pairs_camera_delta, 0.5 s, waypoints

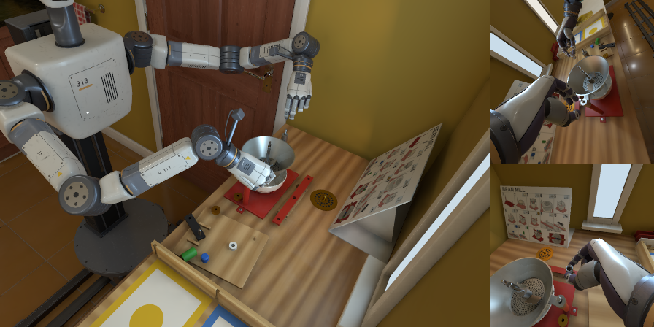R 58 33 922, 31 26 91, 79 46 -40, 5, tips 15 33 124, 16 60 126, 7 45 63, -10 43 56, -22 41 51. L 150 -169 1087, -7 78 62, 16 -61 78, 17, tips 15 -31 125, 24 -62 125, 7 -63 125, -10 -40 66, -22 -39 60. Base. Camera 1686, 8 -72 -69

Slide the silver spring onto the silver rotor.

R: position x=+21 y=-130 z=+56 rotation rx=+0.3 ry=-2.5 rz=-2.2 grip=-5 thumb thumb_x=+1 thumb_y=+9 thumb_z=-3 index index_x=+1 index_y=-8 index_z=-2 middle middle_x=+0 middle_y=+0 middle_z=+0 ring ring_x=+0 ring_y=+0 ring_z=+0 little little_x=+1 little_y=-1 little_z=+1 | L: position x=+0 y=+0 z=+0 grip=-1 thumb thumb_x=+0 thumb_y=+0 thumb_z=+0 index index_x=+0 index_y=+0 index_z=+0 middle middle_x=+0 middle_y=+0 middle_z=+0 ring ring_x=+0 ring_y=+0 ring_z=+0 little little_x=+0 little_y=+0 little_z=-1 | base forward=+0 left=+0 turn_left=+0.0
